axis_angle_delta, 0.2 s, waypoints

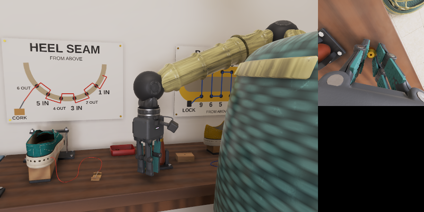R 490 156 41, 0 -1 -100, -64 77 -1, 18. Camera -180 319 315, 95 -27 -14, -27 -96 2

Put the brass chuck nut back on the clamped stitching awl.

position: -0.1 0.0 0.5; gripper: 0.9
